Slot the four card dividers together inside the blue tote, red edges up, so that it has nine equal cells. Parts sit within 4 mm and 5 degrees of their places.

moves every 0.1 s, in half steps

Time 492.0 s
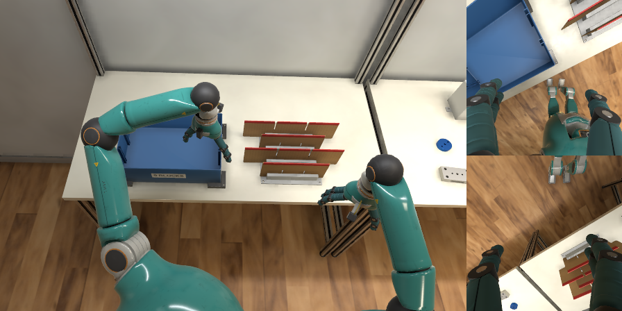C559 R585717336500600499415501553126t500425646i512574647m488574647e595686267 L489725391499600500585501447126t500575645i512426647m488426647e419691378

hold
R499494498 L499494498e503506508
R498478497502500499500e508498507 L499478498502500499500e506508518
R498458497e511490512 L499458498e510500520
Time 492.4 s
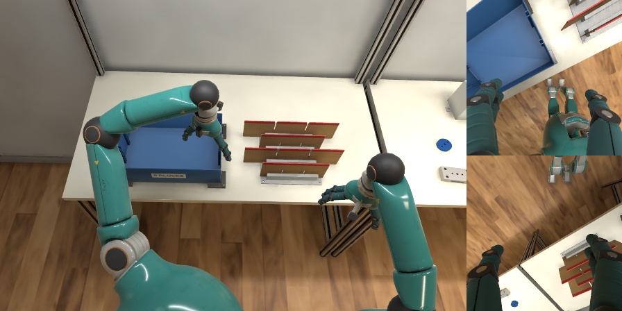C559 R585713335501600500415501553126t500425646i512574647m488574647e595686268 L489721391500600501585500447126t500575645i512426647m488426647e420692379

R500446497502500499500e506476511 L498446497502500499500e514488515
R499442498e499468508 L498442497503500500500e514480509
R498446497e495464506 L499446498e512472503
R499454498500500500500e494462499 L500454500e505462494
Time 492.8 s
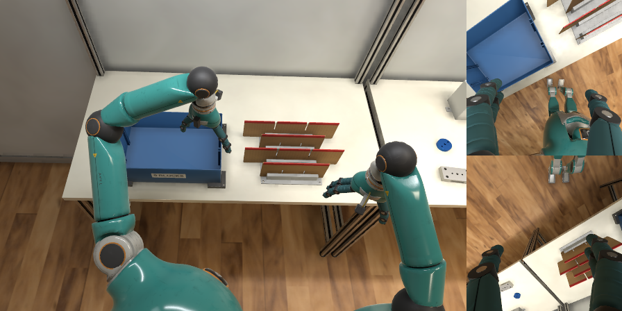C559 R585700335501600501415501553126t500425646i512574647m488574647e595679270 L489708390501600502585501447126t500575645i512426647m488426647e423687381

R500460500e492460499 L500460500e502458489
R501466502e490462500 L501464502e502462489
R504480505498500501500e490468500 L504480505498500501500e502470489
R504502509497500502500e494482502 L505502506497500502500e501484494
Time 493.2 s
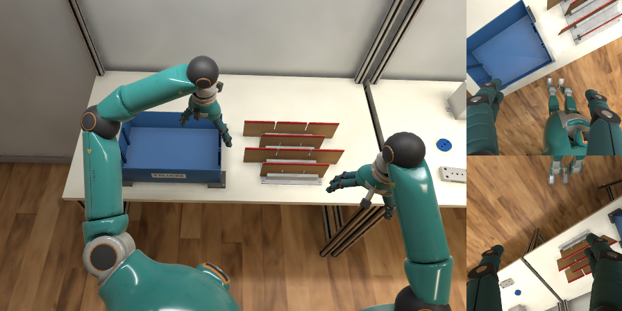C559 R585694335500600500415500553126t500425646i512574647m488574647e593671269 L489702391500600501585501447126t500575645i512426647m488426647e423679379

R505510506e501498504 L504508505
R502506503e502504503 L502504503
hold
hold
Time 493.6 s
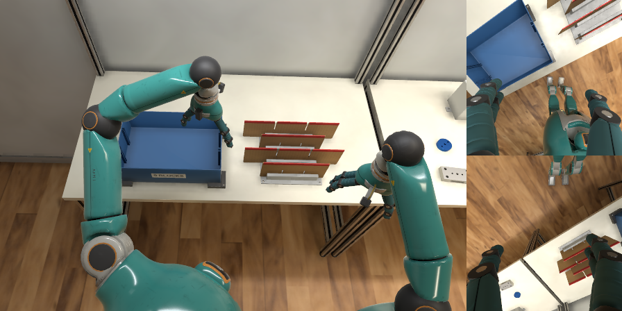C559 R586696336500600499415501553126t500425646i512574647m488574647e593671270 L490704391499600500585501447126t500575645i512426647m488426647e424678379

E500579
hold
R500498500
hold
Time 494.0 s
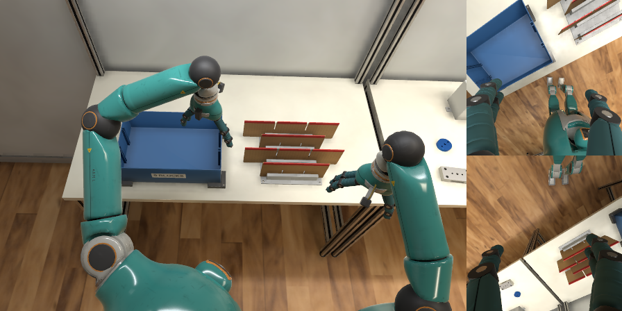C559 R585696336500600499415501553126t500425646i512574647m488574647e593671270 L490704391499600500585501447126t500575645i512426647m488426647e423678379

hold
hold
hold
B503502506
